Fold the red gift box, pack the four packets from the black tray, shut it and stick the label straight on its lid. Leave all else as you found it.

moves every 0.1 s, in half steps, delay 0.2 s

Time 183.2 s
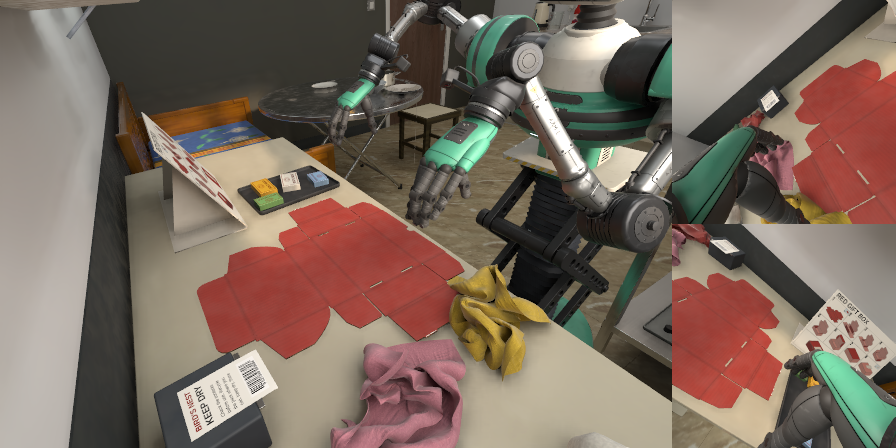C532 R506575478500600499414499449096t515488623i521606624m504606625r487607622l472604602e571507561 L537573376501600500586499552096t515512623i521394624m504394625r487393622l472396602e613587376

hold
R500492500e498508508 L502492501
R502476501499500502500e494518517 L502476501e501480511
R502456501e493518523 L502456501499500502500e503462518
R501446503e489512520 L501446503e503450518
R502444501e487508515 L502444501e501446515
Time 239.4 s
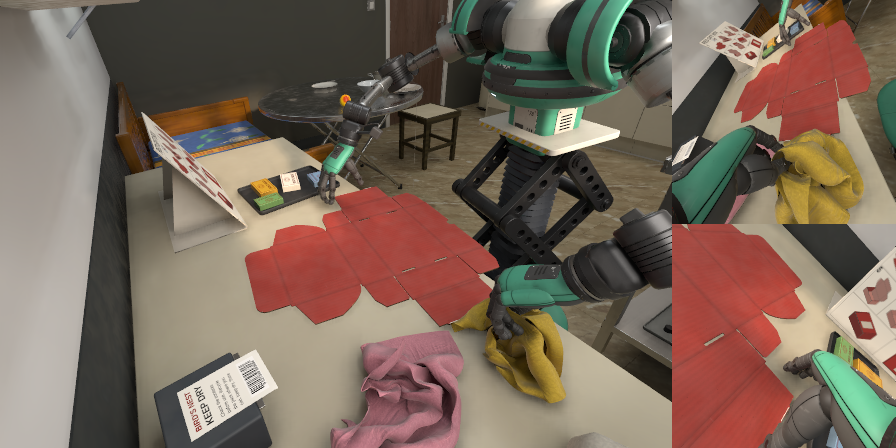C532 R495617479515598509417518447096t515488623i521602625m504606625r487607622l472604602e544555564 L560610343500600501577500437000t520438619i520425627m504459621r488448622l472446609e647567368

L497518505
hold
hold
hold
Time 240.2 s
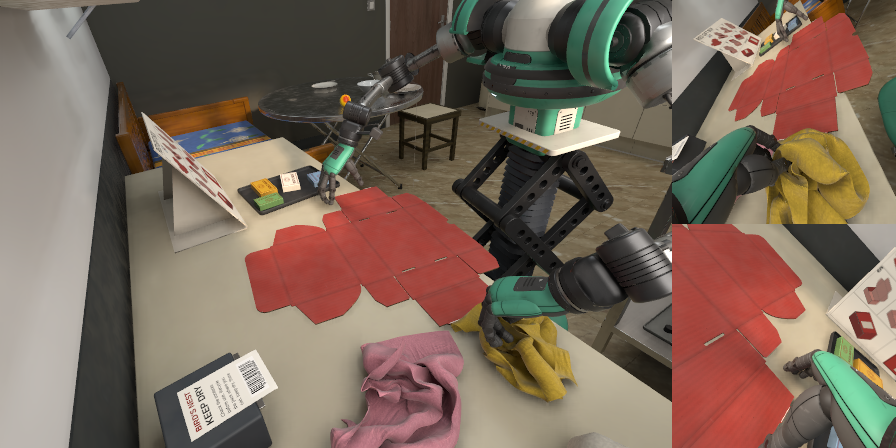C532 R495618479515598509417518447096t515488623i521602625m504606625r487607622l472604602e544555564 L559615344500600500577500437000t521438619i521426627m505458622r488447622l472446609e646569369

Lt494530504m499480502r500492499
Lt496525501m500486500r500492500l501493500
Lt499511500m500494500
Lt500504501m500498501r500496500
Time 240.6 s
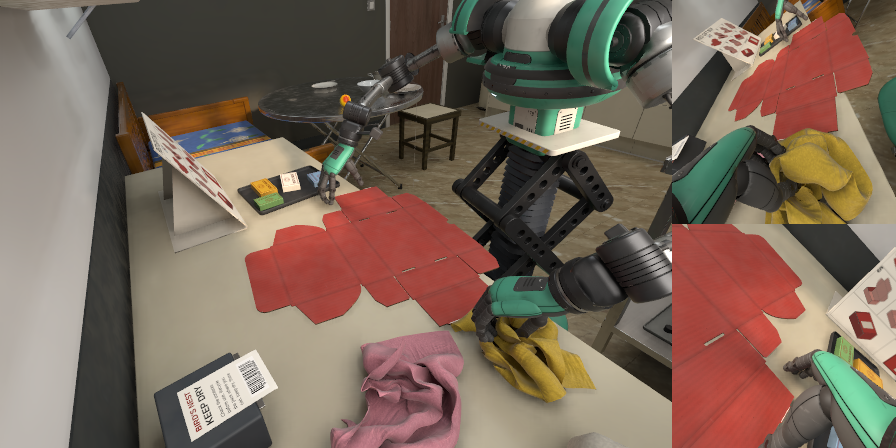C532 R495618479515598510417518447096t515488623i521602625m504606625r487607622l472604602e544555564 L559615344500600500577500437023t516470624i521431625m504434625r488434621l472430609e646569369

L500490500t500502501i500497500m500498501r500496500l500497500
L497466501t500507500i500492500m500492500r500491500l500491500
L494446504500496500500t500503500i500496500m500497500r500496500l500496500
L488440510499488497500t500506500i500494500m500494500r500493500l500494500
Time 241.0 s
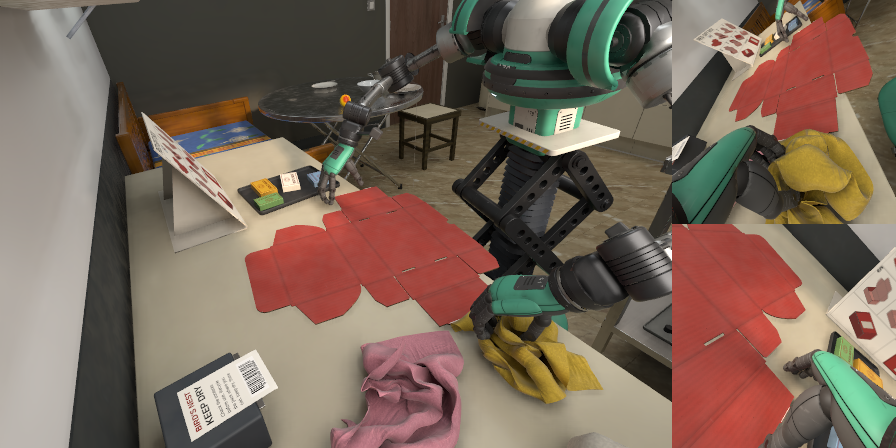C532 R495618479515598510417518447096t515488623i521602625m504606625r487607622l472604602e544555564 L559614344500600500577500437035t515479625i521428626m504428626r488428622l472426610e646569369

L482446518498478495500t500510500i500490500m500491500r500490500l500491500
L473454527498466495500t500515500i500485500m500485500r500486500l501489499
L467460533498456495500t500517500i500483500m500483500r500484500l501489497
L466464536496452494500t500517500i500483500m500483500r500484500l500488495
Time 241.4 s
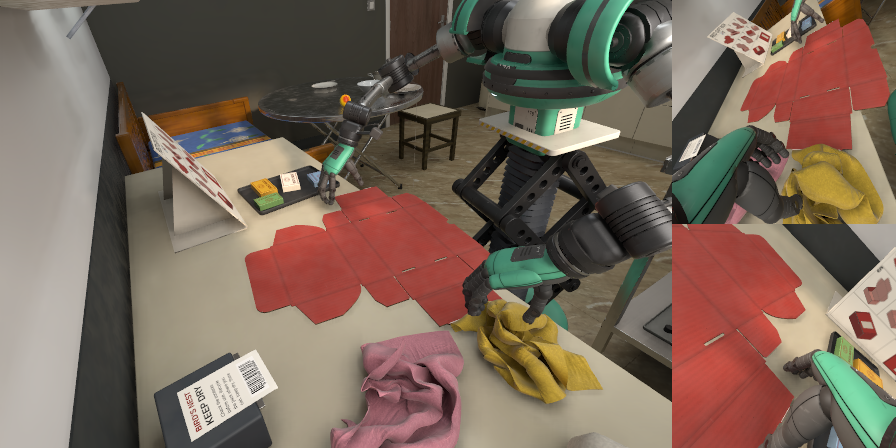C532 R495618479515598510417518447096t515488623i521602625m504606625r487607622l472604602e544555564 L556602347503600500584498446056t515489625i521417626m504418626r488416622l472414610e646567368

L468470531496458494500t501515498m500485499r500485500l499488495
L481482520499476497500i500493499l499491496
L495494506500492500500i500496499l500495497
hold
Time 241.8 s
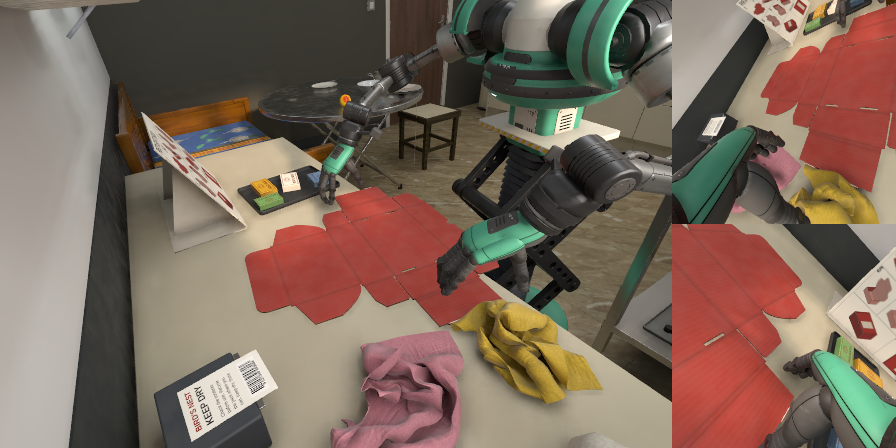C532 R495618479515598509417518447096t515488623i521602625m504606625r487607622l472604602e544555564 L550596353507600499596493474096t515509624i521397625m504396625r487396622l472399604e646567367

Lt500501500
hold
Ll499497498
hold
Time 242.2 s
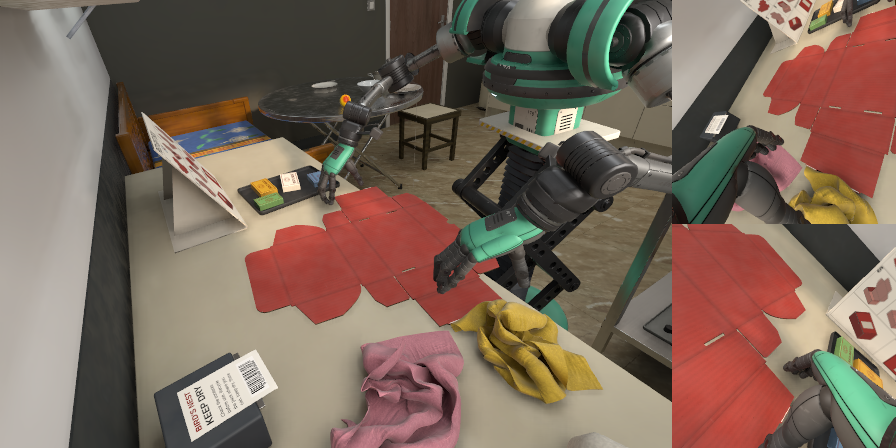C532 R495618479515598510417518447096t515488623i521602625m504606625r487607622l472604602e544555564 L549595353507600499597493475096t515512623i521394624m504394625r487394622l473399604e646567367

L494506512501488498500
L480518535501468494500
L468528553500454491500
L464530558500448491500
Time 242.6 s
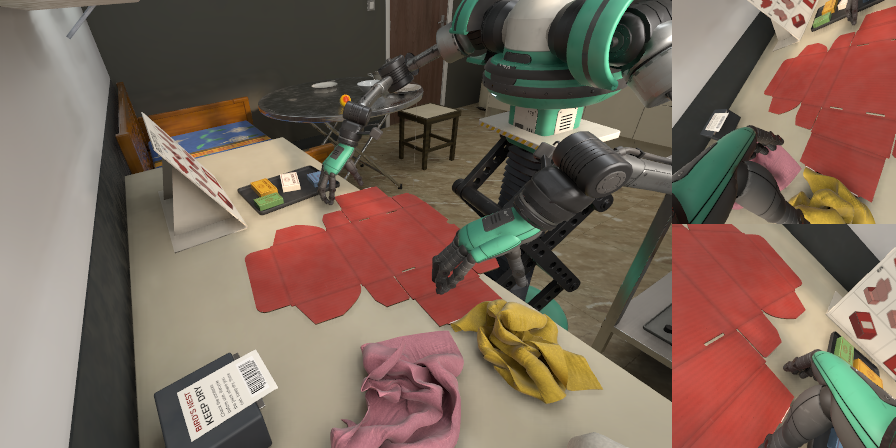C532 R495618479515598510417518447096t515488623i521602625m504606625r487607622l472604602e544555564 L549597355508600500598492481096t515513623i521394624m504394625r487394622l473399604e646567368

L465530559500448491500
L466532557500448491500
L471542548499458493500
L482558531500472496500
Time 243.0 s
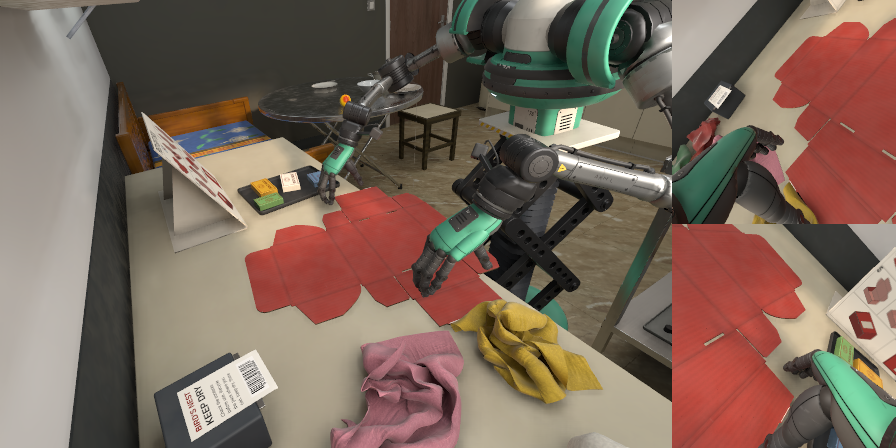C532 R495618479515598510417518447096t515488623i521602625m504606625r487607622l472604602e544555564 L542603367515599504597485518096t515512623i521394624m504394625r487394622l473399604e641571370

L492562516501486498500
L499552506
L500534500
L500516500
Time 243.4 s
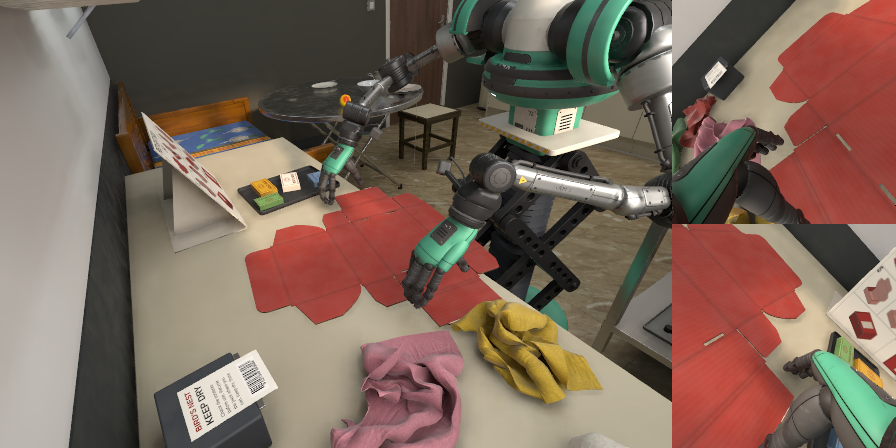C532 R495618479515598510417518447096t515488623i521602625m504606625r487607622l472604602e544555564 L538614373517598507592482535096t515512623i521394624m504394625r487394622l473399604e636577375

hold
hold
hold
hold
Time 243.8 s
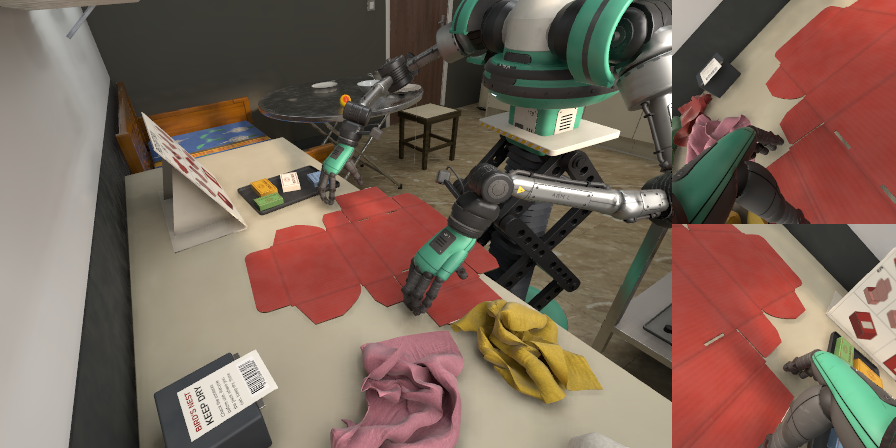C532 R495618479515598509417518447096t515488623i521602625m504606625r487607622l472604602e544555564 L538618373517598507592482535096t515512623i521394624m504394625r487394622l473399604e637578376

hold
hold
L503498499
hold
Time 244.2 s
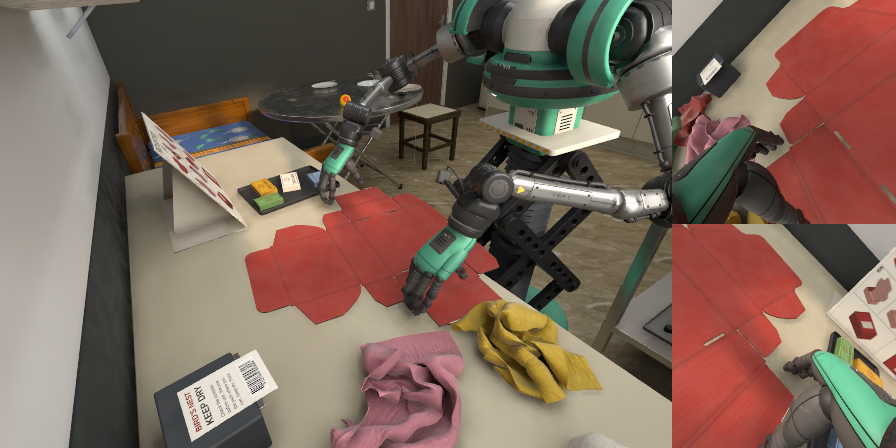C532 R495618479515598510417518447096t515488623i521602625m504606625r487607622l472604602e544555564 L538618373517598507592482535096t515512623i521394624m504394625r487394622l473399604e637578376

hold
hold
hold
R500502500 L500502500
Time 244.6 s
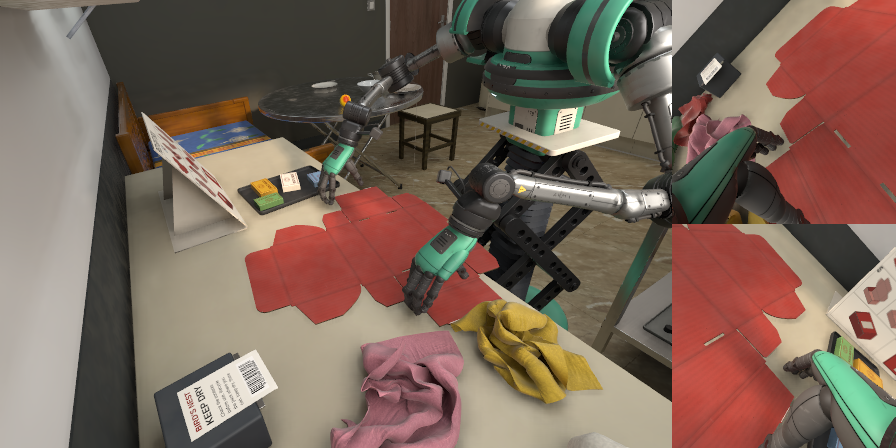C532 R495618479515598509417518447096t515488623i521602625m504606625r487607622l472604602e544555564 L538618373517598507592482535096t515512623i521394624m504394625r487394622l473399604e637578376

hold
R502504501 L499504502
L502504510
R500504500 L508502524
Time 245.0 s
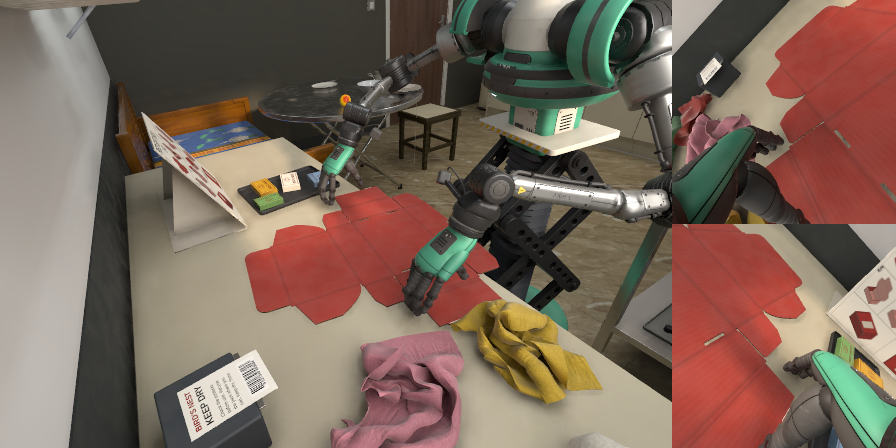C532 R495618479515598510417518447096t515488623i521602625m504606625r487607622l472604602e544555564 L538618373517598507592482535096t515512623i521394624m504394625r487394622l473399604e637578376

L510502537
R500504500 L510502541500498500500
R502504501 L510504541500496500500
R504504502 L511504539500494500500
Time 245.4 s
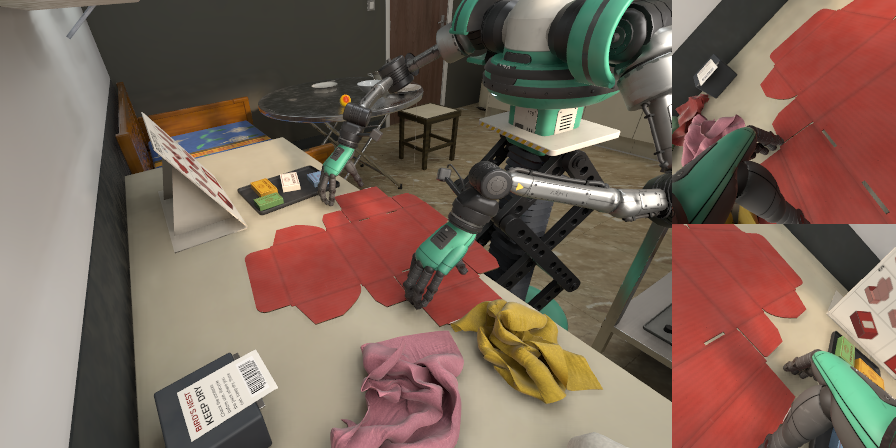C532 R495618479515598509417518447096t515488623i521602625m504606625r487607622l472604602e544555564 L539618377516598507592482535096t515512623i521394624m504394625r487394622l473399604e638579377

L517502538501492498500m501500501
R504502502 L523502534501488498500
R505504503 L528502532501486498500
R504504505 L531504532501484498500
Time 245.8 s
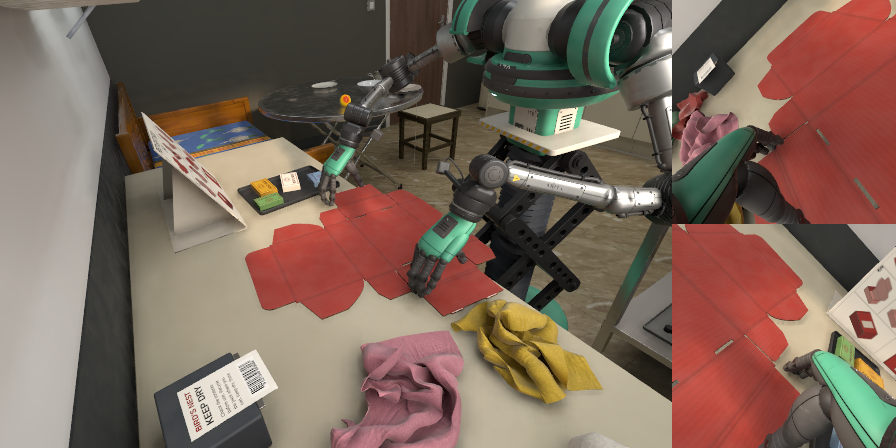C532 R495619479514599509417517447096t515488623i521602625m504607625r487607622l472604602e545556564 L542619385516599507590483539096t515512623i521394624m503393625r487394622l473399604e640580380

R504502505 L530502529501484498500
R505502503 L528502528501486498500m500502501
R504504502m499497501 L522502523501490498500
L512502513501494498500m500502501
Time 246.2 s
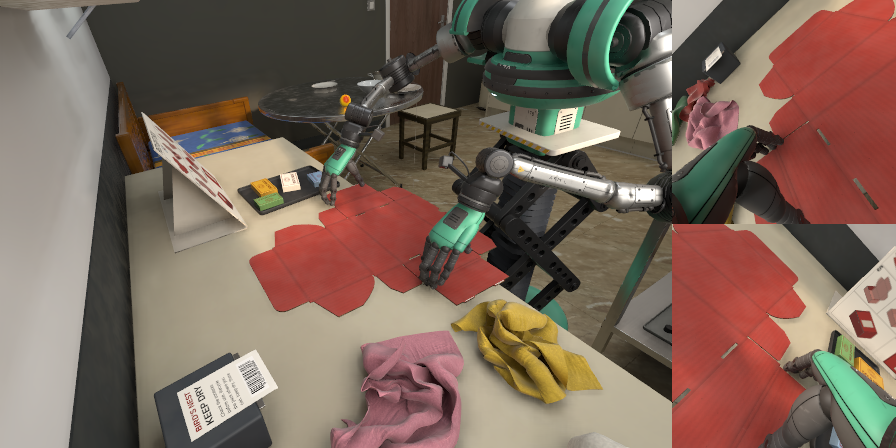C532 R496619480514599509417517447096t515488623i521602625m504608625r487607622l472604602e545555565 L548619392514599509585483550096t515512623i521394624m504392625r487394622l473399604e644582384

Rm500496502
Lm500503500
hold
R502504501m500496501e506514496
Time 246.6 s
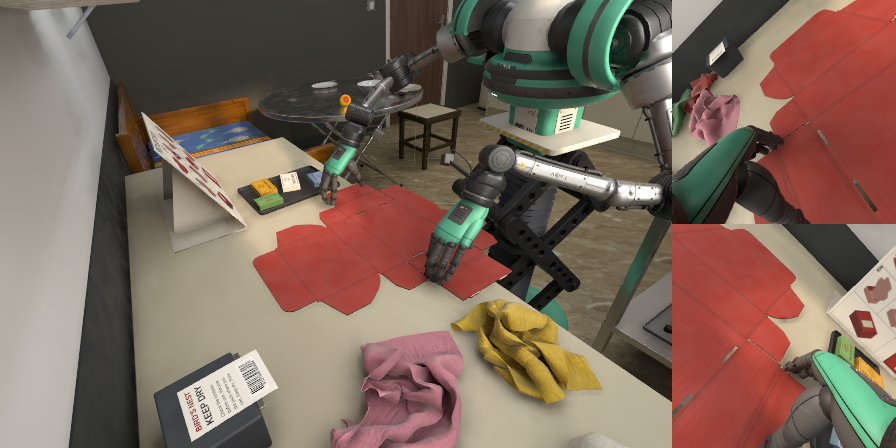C532 R496619480514599509417517447096t515488623i521602625m504608625r487607622l472604602e545555565 L551619395514599509583483553096t515512623i521394624m504392626r487394622l473399604e647583385

Rm500496501e517534493 Lm500503500
Rm500496501e526550489
Rm500496500e533558483 Lm500503501
Re536560478 Li499500500m500503501
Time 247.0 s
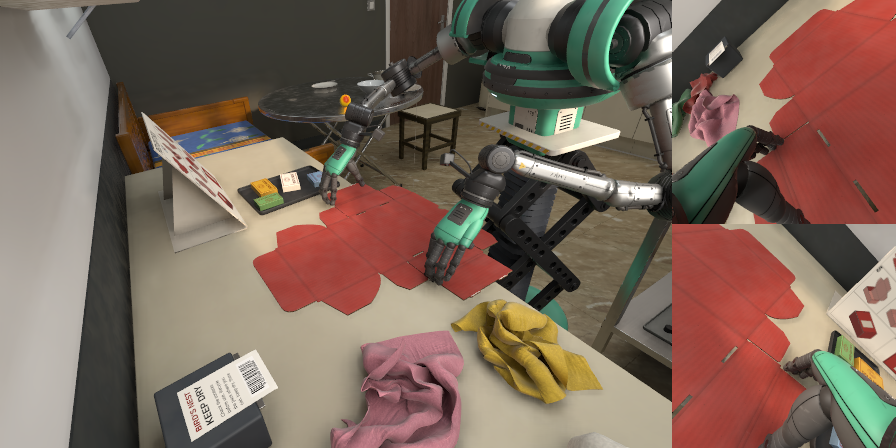C532 R496619480514599509417517447096t515488623i521602625m504607626r487607622l472604602e547558565 L551619395514599509583483553096t515512623i521394624m504393625r487394622l473399604e646583385

R501502503e539558473
Re539558468
R499502502m500499500e541556463
Rm500501500e542554457
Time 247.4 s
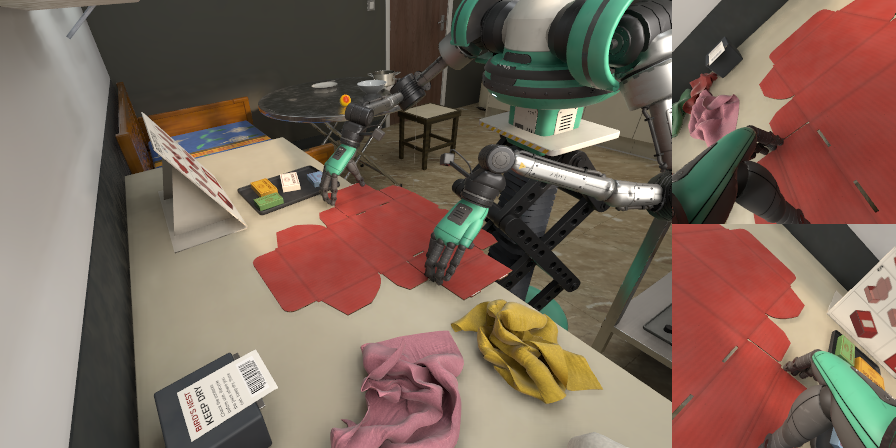C532 R496619480515599509417517446096t515488623i521602625m504604626r487607622l472604602e554570561 L551619395514599510583483553096t515512623i521394624m504394625r487394622l473399604e646583385

Rm500502500e545552451
Rm500503500e533538461 Li500499500
Rm500503500
R499502502m500503500
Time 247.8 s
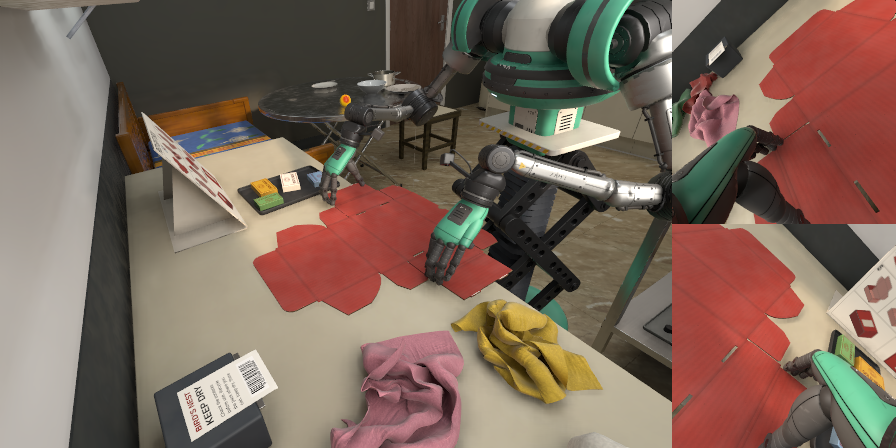C532 R496619480515598509417517446096t515488623i521602625m504604625r487607622l472604602e563581553 L551619395514599510583483553096t515512623i521394624m504394625r487394622l473399604e646583385

Rm500504500 Lm500502501
Li501498499
R501498498 L499498497
R511474488498502504500 L493464487500506500500
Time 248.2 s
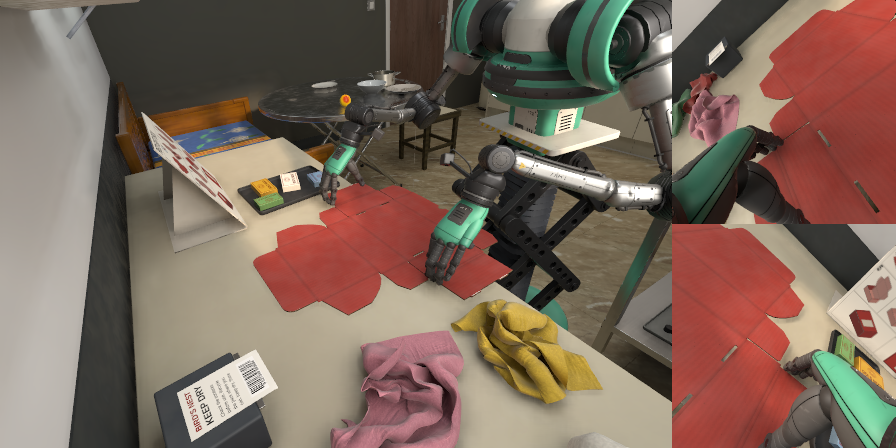C532 R496619480515599509417517446096t515488623i521602625m504605626r487607622l472604602e565583550 L551619395514599509583483553096t515512623i521395624m504394625r487394622l473399604e646583385

R524446472495502511500m500502499 L486424475501514503500m500501500
R553450458491502518500m500499500 L483428453500530509500i500497499m500499500
R583478448486502522500 L484460435501546516500m500498499
R598496445482502527500 L485484425502556519500
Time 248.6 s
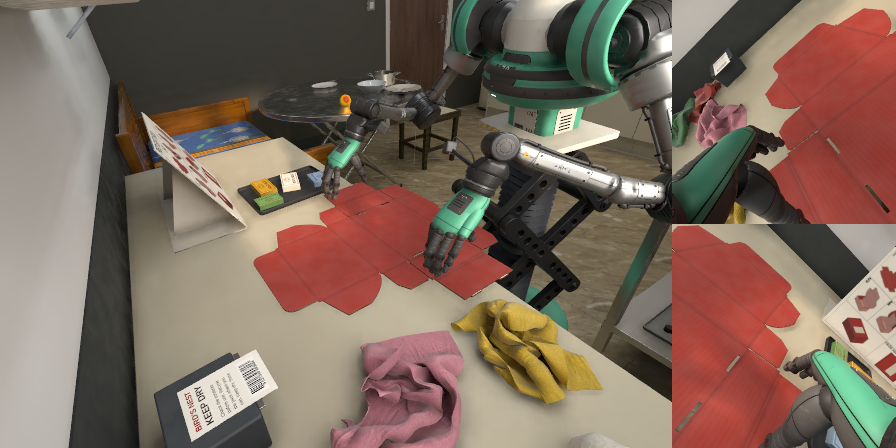C532 R499612476509599507416511447096t515488623i521602625m504608625r487607622l472604602e565584550 L548609391513599509587484547096t515512623i521397625m504396626r487394622l473399604e644582383

R599500443482502527500 L485492420501558521500
R599502443482502527500 L483496419499556520500
R599502443484502528500 L483496419499556520500
R599502443484502528500 L484496418500556522500e492476476
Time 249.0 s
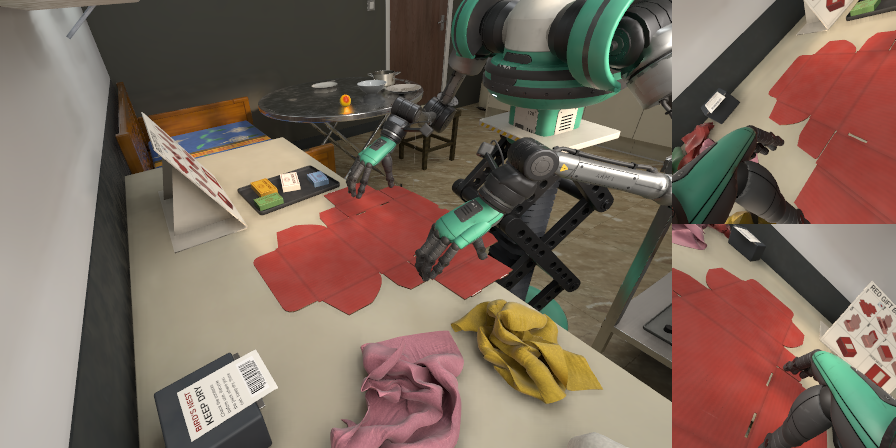C532 R519611464491599495415490448096t515488623i521602625m504607626r487607622l472604602e578589553 L545606376503600506599496509096t515512623i521396625m504394625r487394622l473399604e650573374

R594502444483500525500 L484496418500556522500e476486481
R564502463489500517500 L484496418500556522500e458492481
R525502486 L484496422499554520500e445492481
L488498449498536513500
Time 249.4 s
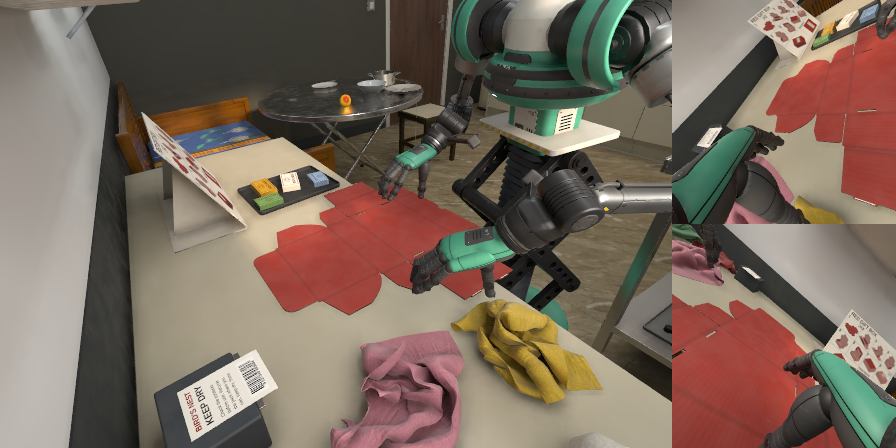C532 R538611452472595484419468451096t515488623i521602625m504607626r487607622l472604602e595592552 L541605359491599507594510469096t515512623i521396625m504394625r487394622l473399604e648568369

L494498481499516506500
hold
hold
hold
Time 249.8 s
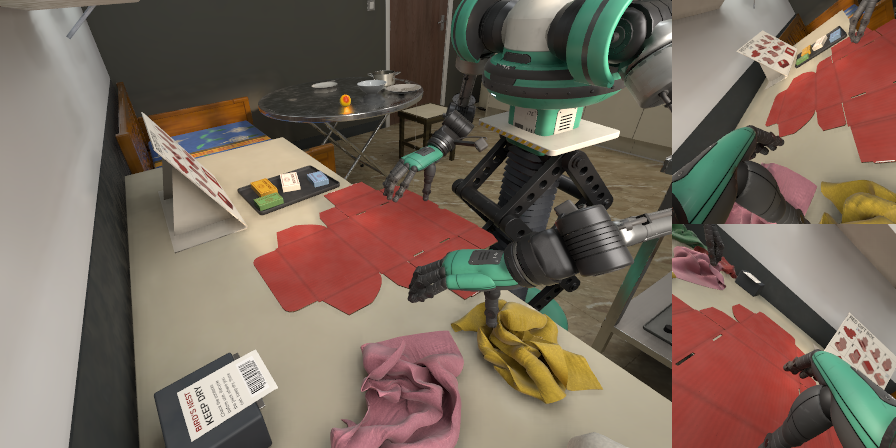C532 R539612451471594484419467451096t515488623i521602625m504607626r487607622l472604602e597592552 L539605350485598509584518449096t515512623i521396625m504394625r487394622l473399604e640567366

hold
Lt503498501i500497499
Lt530479502i501488495m500493499r500497499
Lt555449491i503473485m500479496r499488496l497494497
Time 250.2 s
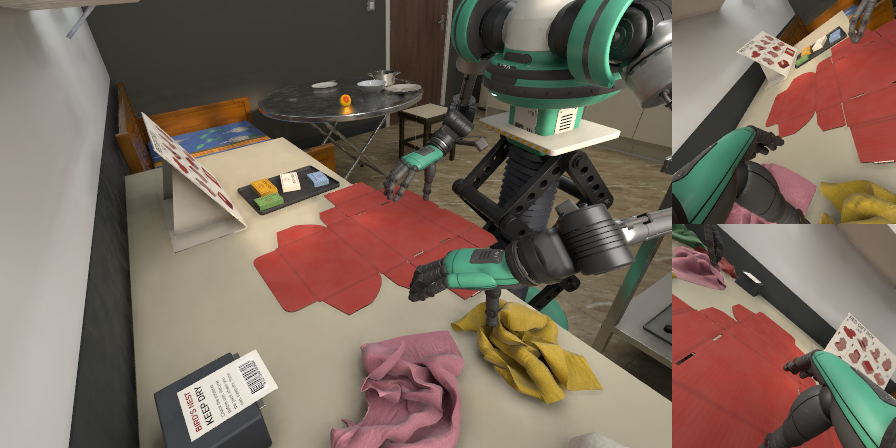C532 R539612452471594484419467451096t515488623i521602625m504607626r487607622l472604602e597592552 L539604350485598509584518449096t515512623i521395625m504394625r487394622l473399604e640567366

Lt553423471i505469478m500469490r497476489l493486490
Lt518414455m500470485r496473484l490482485
Lt485433461i502489489m500476483r496477482l490483483
Lt476463478i501494494m500486488r498486487l494490490
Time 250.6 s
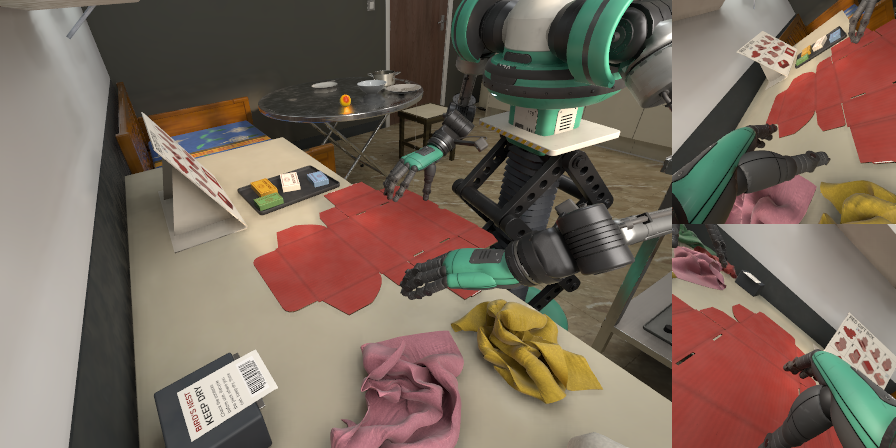C532 R539612452471594484419467451096t515488623i521602625m504607626r487607622l472604602e597592552 L539604351485598509584518449067t578448606i525367608m504366618r485374614l468390599e640567366

Lt488489494i500497496m500493493r499493492l497495494
Lt493496499i501495494l499497496
R500506500 L500510500i501496495r500499499l499498497
R502518501 L500534500498504499500l500500499
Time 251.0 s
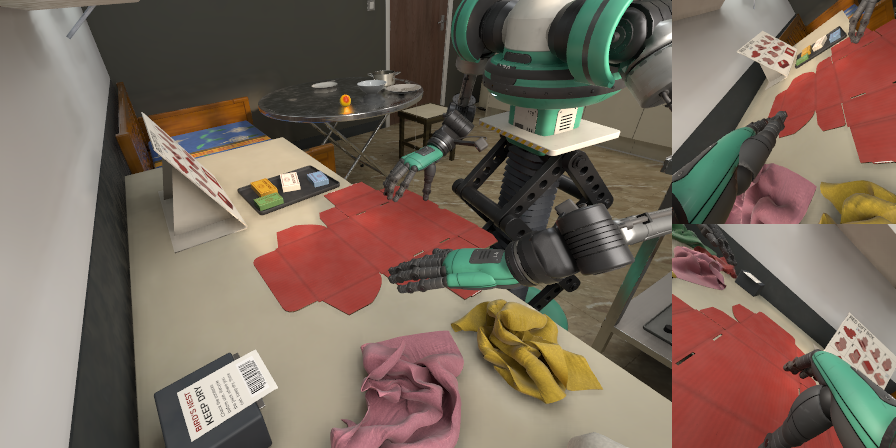C532 R539612452471594484419467451096t515488623i521602625m504607626r487607622l472604602e597592552 L539604351485598509584518449029t559398575i526360602m504347603r482356598l461378586e640567366

R501530503500498500500 L500554500499506497500
R501534503 L500560500499506497500t501500500
R501532503 L500562500500506500500
R501532503500498500500 L498560499500506500500
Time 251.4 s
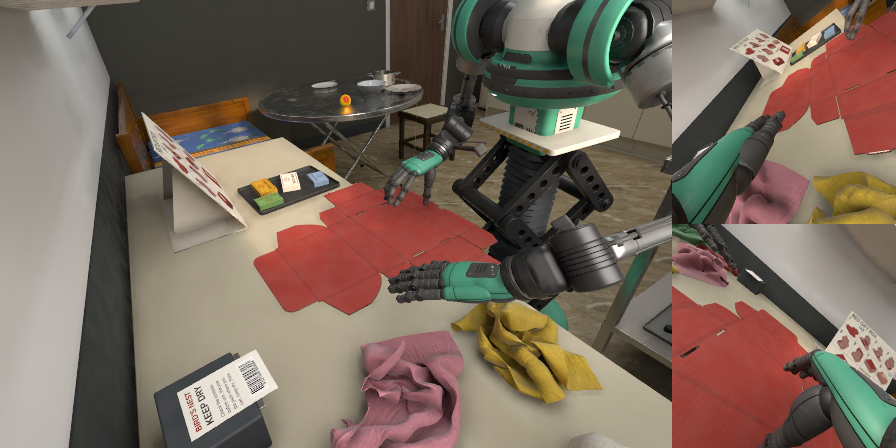C532 R539616452471594483420467451096t515488623i521602625m504607626r487607622l472604602e598592552 L539612351486599509583516447029t556396575i527357597m504347602r482355597l460378585e639568367

R501528503 L500560500498506499500t499499500
L498560499498506499500
R499504502t500499500 L491552509499506502500t500500499
L474532529504508506500t499500500
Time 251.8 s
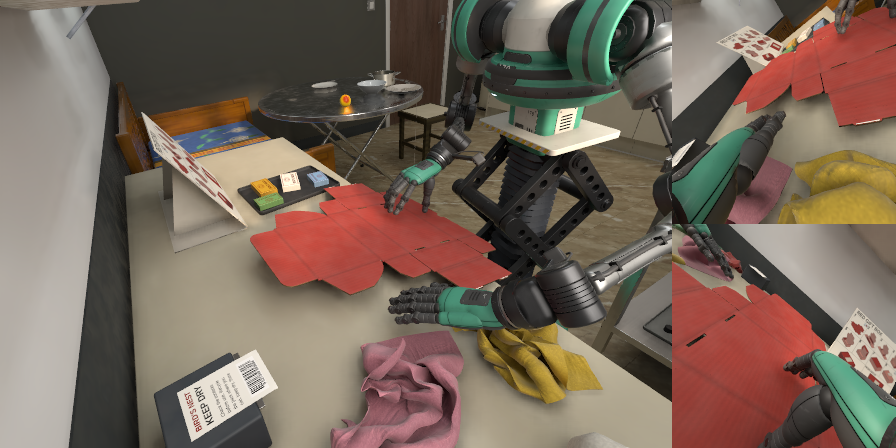C532 R539622452471594483420467450096t515488623i521602625m504607626r487607622l472604602e599592554 L539625351487599510581516443029t556396575i527357597m504347602r482355598l460378585e635572370

L462516548506510510500
L456510556508510511500
L454510555510510512500
L455512553510512512500
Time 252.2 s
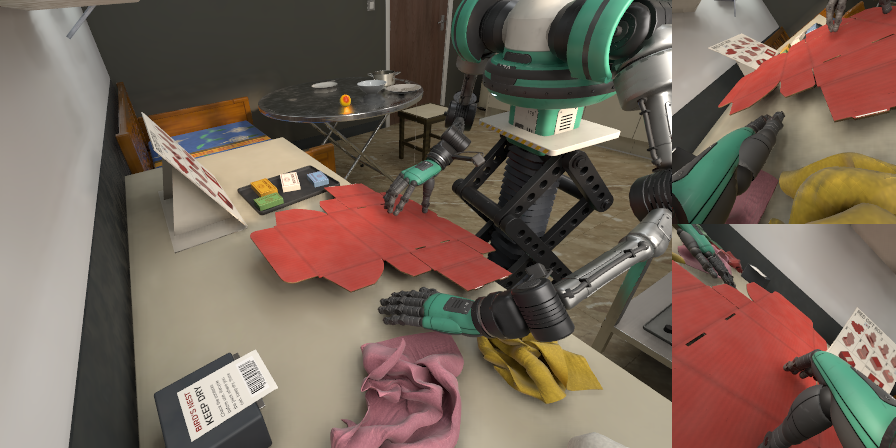C532 R539622453471594483420467450096t515488623i521602625m504607626r487607622l472604602e599592554 L534631356484598513577520439029t555396574i527357597m504347602r482355598l460378585e629575373

L457512554509512509500
L456508556505512507500
L455504558504510506500
L455502558503510504500
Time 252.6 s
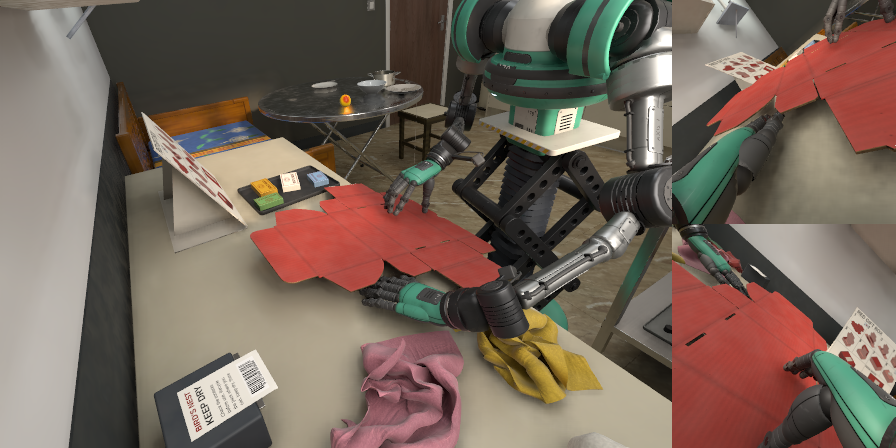C532 R539622453471594483420467450096t515488623i521602625m504607626r487607622l472604602e599592554 L525634368478595521570530435029t555396574i527357597m504347602r482355598l460378585e621579378

L457502559502510501500
L457500559502512501500
R500498500502500496500 L464500549502510501500
R498498499505500489500 L480498526
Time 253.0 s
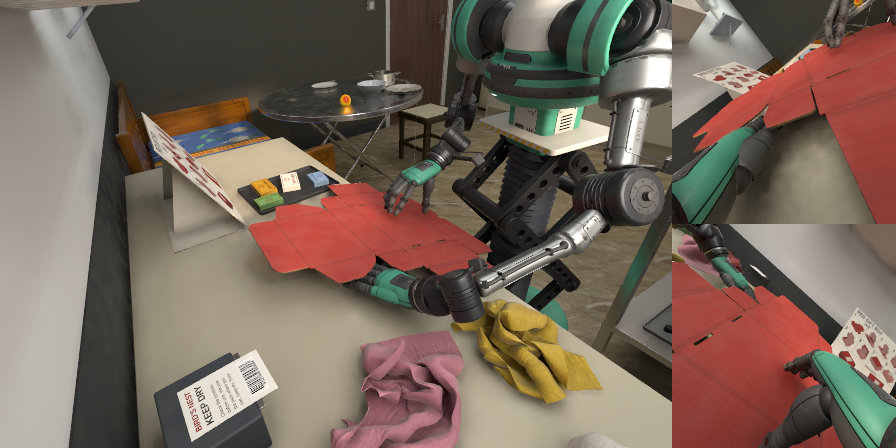C532 R539622453471594483420467450096t515487623i521602625m504607626r487607622l472604602e599592554 L514635382478594525563533430029t555396574i527357597m504347602r482355598l460378585e612580382

R495496497509500482500
R496496495514500478500
R497496496514500478500 Lm501500499
R496496498514500478500
